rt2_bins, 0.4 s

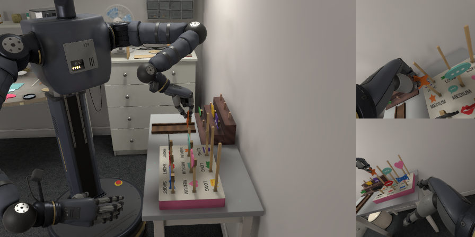R 545 -212 125, -39 80 -46, 88 47 8, 96, tips 15 -12 123, 21 106 124, 4 106 125, -13 107 122, -28 104 102. L 487 212 229, 17 16 -97, -62 -75 -23, 0, tips 15 -39 125, 16 -55 126, 7 -45 63, -10 -43 56, -22 -42 51. Base. Camera 1164 -497 719, -64 62 -46, 70 71 -1

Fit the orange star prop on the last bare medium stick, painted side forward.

0 128 128 128 128 128 128 0 128 128 128 128 128 128 128 128 128 128 128 128 128 128 128 130 125 120 128 127 129 255 128 128 128 128 128 128 128 128 128 128 128 128 128 128 128 128 128 128
